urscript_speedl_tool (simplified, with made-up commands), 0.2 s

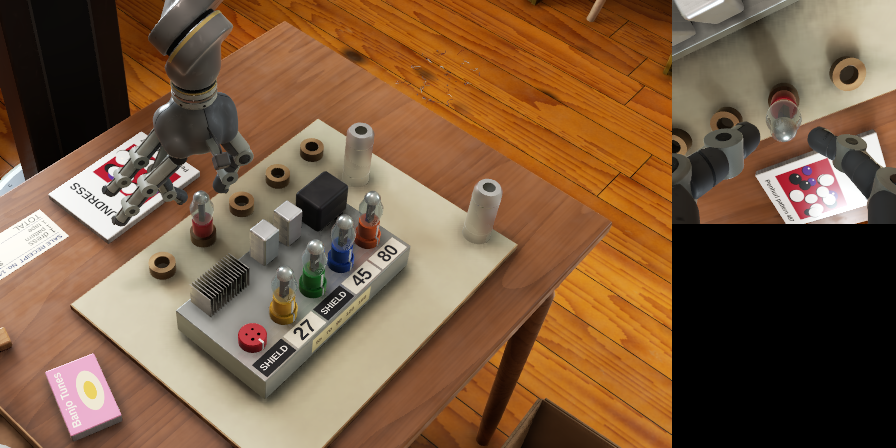R -130 1003 931, 0 100 0, -92 0 -40, 39, tips 0 -32 175, 30 124 157, 0 30 178, -30 122 159. Camera 1131, 5 75 65, 100 -7 0

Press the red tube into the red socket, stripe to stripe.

speedl(in_tool([0.001, 0.002, 0.068, 0.00, 0.00, 0.00]), a=5)
rq_move(204)
set_thumb([0.000, 0.033, 0.000])
set_index([0.000, 0.000, 0.000])
set_middle([0.000, -0.036, 0.000])
set_ring([0.000, 0.000, 0.000])
